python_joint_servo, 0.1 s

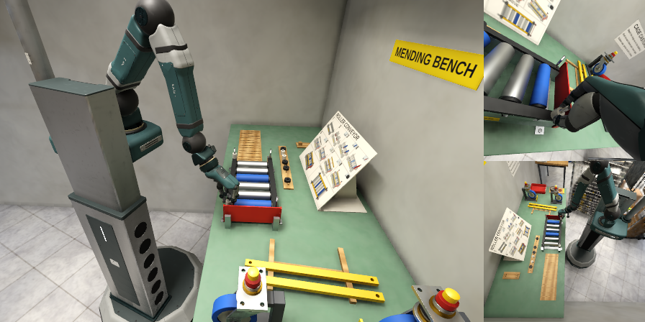R joints 95 34 136 -29 0, 38 -434 94, 0 -2 -100, -9 -100 2, 7, tips 15 31 124, 16 60 126, 7 45 63. Torso joints 750. Base. Camera -548 -728 654, 79 33 -52, 40 -92 2
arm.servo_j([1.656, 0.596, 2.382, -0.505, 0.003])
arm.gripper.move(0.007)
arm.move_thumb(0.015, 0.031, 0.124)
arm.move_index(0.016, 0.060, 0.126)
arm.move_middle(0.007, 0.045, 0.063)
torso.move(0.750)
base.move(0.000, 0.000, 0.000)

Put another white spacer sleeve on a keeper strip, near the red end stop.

arm.servo_j([1.656, 0.608, 2.379, -0.515, 0.004])
arm.gripper.move(0.000)
arm.move_thumb(0.016, 0.035, 0.123)
arm.move_index(0.017, 0.056, 0.125)
